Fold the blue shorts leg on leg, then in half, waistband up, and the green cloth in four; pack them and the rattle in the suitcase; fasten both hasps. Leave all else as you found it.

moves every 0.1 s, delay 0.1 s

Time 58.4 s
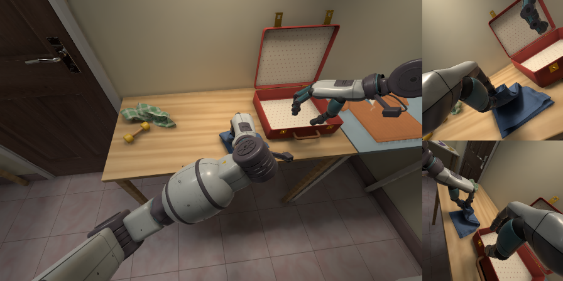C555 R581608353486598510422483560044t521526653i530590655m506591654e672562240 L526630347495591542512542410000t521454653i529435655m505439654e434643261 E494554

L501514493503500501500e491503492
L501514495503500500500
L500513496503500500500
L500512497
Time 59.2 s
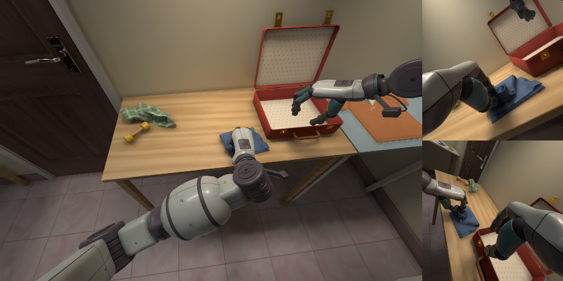C555 R581608353486598510422483560044t521526653i530590655m506591654e673562240 L527639345494587548512549413000t521454653i529435655m505439654e431645255 E494554

hold
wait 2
L500500500499500500500t504471488i500519491m501505496
L500500499498500500500t502494496i501498498m501488500
L500499499496500500500t500519501i500477500m500472501
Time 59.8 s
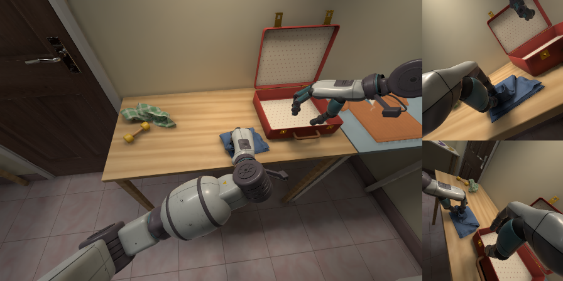C555 R581608353486598510422483560044t521526653i530590655m506591654e673562240 L526639344494588547512548413000t522453652i531433655m505436653e431645255 E494554

L500499498495500499500t499527501i499473500m501475501
L501498498494500499500t499528501i499475500m501482500e504499504
L501499498493500499500t500512500i500488500m500489500
L500499499493500499500i500497500
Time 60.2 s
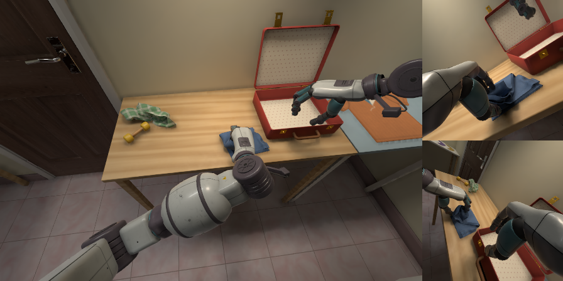C555 R581608353486598510422483560044t521526653i530590655m506591654e673562240 L527639343495592539512540409053t521481653i530405655m506408654e433645256 E494554

L500499498493500499500t500499500
L500498498493500500500t500499500m500499500
L500498498493500500500
L500499498493500499500
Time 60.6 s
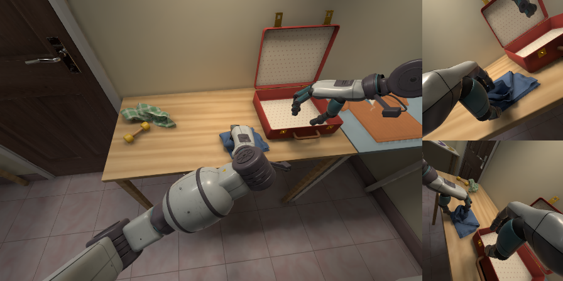C555 R581608353486598510422483560044t521526653i530590655m506591654e673562240 L527639342496595529512530405054t521480653i530405655m506405654e436645257 E494554

L501500498493500499500
L500500499494500500500
L500499499495500500500
L500499498495500500500
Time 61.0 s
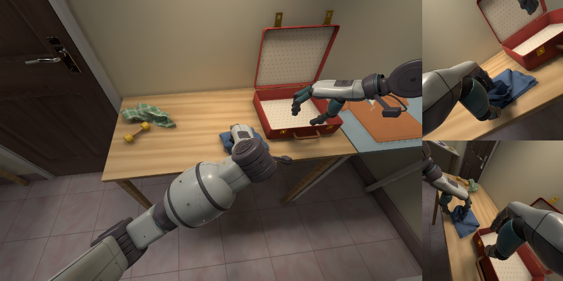C555 R581608353486598510422483560044t521526653i530590655m506591654e673562240 L527639341497598521512521403054t521480653i530405655m506405654e439645258 E494554

L500499499496500499500e503498504
hold
hold
hold
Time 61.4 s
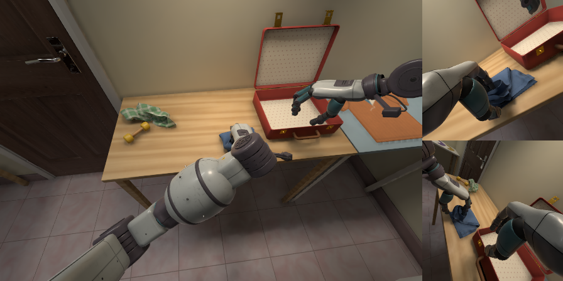C555 R581608353486598510422483560044t521526653i530590655m506591654e673562240 L527638340498599517513517402054t521480653i530405655m506405654e439644259 E494554

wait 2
L500498497
L500496494501500500500
L500494492502500501500
L500492492502500501500
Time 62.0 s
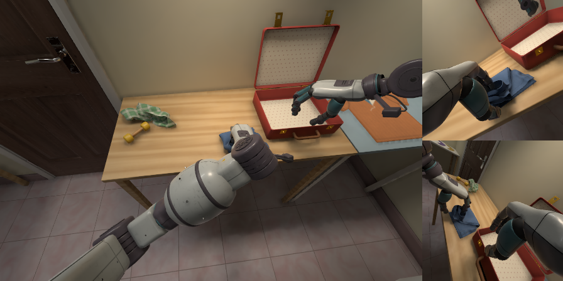C555 R581608353486598510422483560044t521526653i530590655m506591654e673562240 L527637338498598519512519403054t521480653i530405655m506405654e439645258 E494554

L500489494502500500500
L499489496502500500500
L498488498502501500500
L497487500502502500500
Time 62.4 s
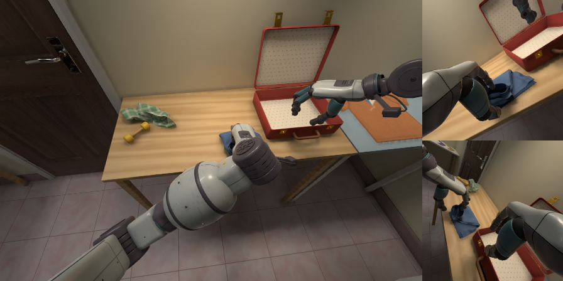C555 R581608353486598510422483560044t521526653i530590655m506591654e672562240 L527632336498598522512522403054t521480653i530405655m506405654e439645259 E494554

L496487500502502501500e495496508
L496487499e495496508
L497487499501502500500
L497488500501502500500
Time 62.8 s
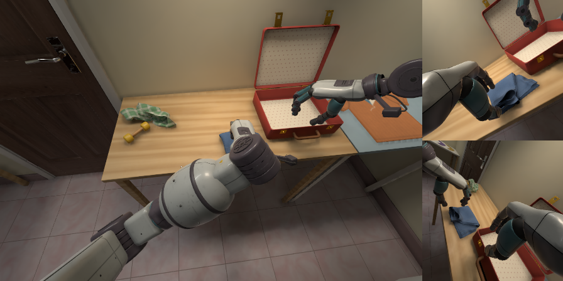C555 R581608353486598510422483560044t521526653i530590655m506591654e673562240 L525626336498597524509524403054t521480653i530405655m506405654e437643261 E494554

L496491500501501500500
L497492500501501500500
L498496500
L499499500
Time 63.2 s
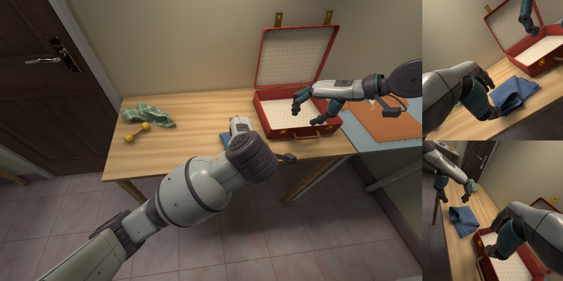C555 R581608353486598510422483560044t521526653i530590655m506591654e673562240 L524623336498597526507526404054t521480653i530405655m506405654e436642262 E494554

hold
hold
L503500504
L507501507499499500500
L509501509498498500500
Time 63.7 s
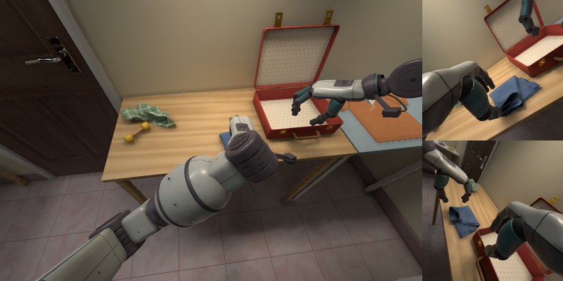C555 R581608353486598510422483560044t521526653i530590655m506591654e673562240 L525623337498597525508525404054t521480653i530405655m506405654e438642263 E494554

L510502510498499500500
L510503510498499500500
L510504510498498499500
L510505508497498499500e511498506
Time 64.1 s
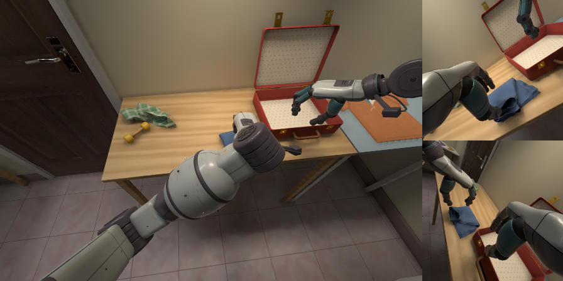C555 R581608353486598510422483560044t521526653i530590655m506591654e673562240 L529624341498598522510522403054t521480653i530405655m506405654e444641266 E494554

L510507507497499500500
L509507505498499500500
L507509502498498500500
L506512498498499499500
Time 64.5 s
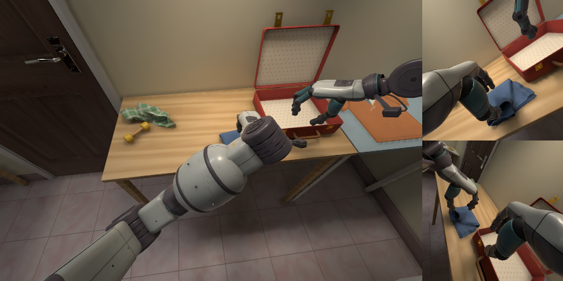C555 R581608353486598510422483560044t521526653i530590655m506591654e673562240 L533627344498598518512518402054t521480653i530405655m506405654e448641267 E494554

L506515495498500499500
L504515493498500500500
L503515492498500500500
L502515491
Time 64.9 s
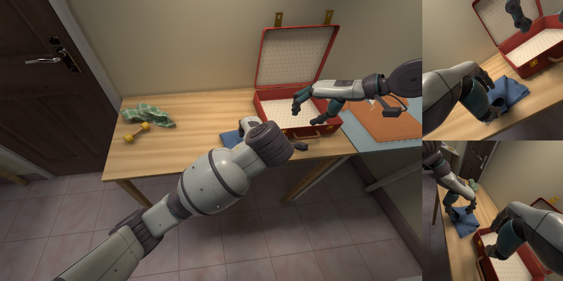C555 R581608353486598510422483560044t521526653i530590655m506591654e673562240 L535633341498599514513515402054t521480653i530405655m506405654e449643263 E494554

L502513491499500500500
L501511491e496503494
L501510491499500500500
L501509491
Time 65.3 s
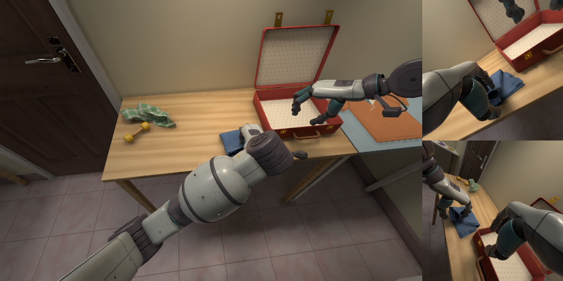C555 R581608353486598510422483560044t521526653i530590655m506591654e673562240 L536639338498599513513513402054t521480653i530405655m506405654e448645260 E494554

L501508492
L500507493
L500505494
hold
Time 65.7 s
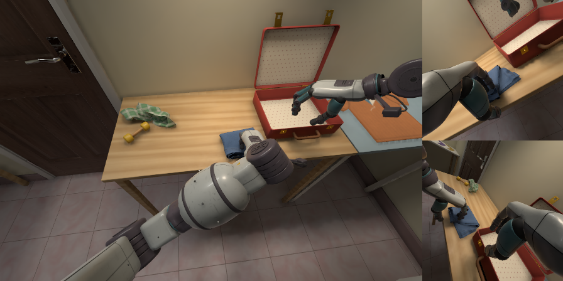C555 R581608353486598510422483560044t521526653i530590655m506591654e673562240 L536642334498599513513513402054t521480653i530405655m506405654e447646257 E494554

L501501499499500500500
hold
hold
Rt500501500i500498500m500499500 L499497500t500498500i500502500m500501500
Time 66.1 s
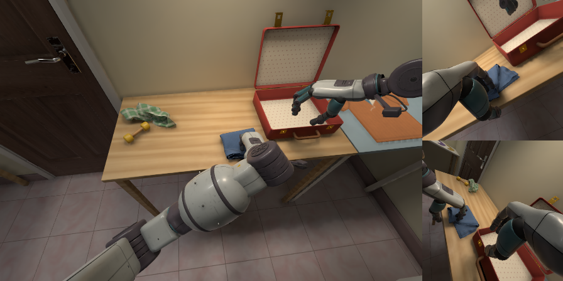C555 R581608353486598510422483560044t521526653i530590655m506591654e673562240 L536643334498599512513512402054t521480653i530405655m506405654e447646257 E494554

Rt500502500m499500500 L499493500t500495500i500505500m500505500
Rt501508499i500495499m500498500 L500491500t500495500i500505500
Rt500501500i500499500 L500490500501500500500t500495500i500505500m500505500
R499500501500501500500t500504500i500496500 L500489500t500498500m500501500
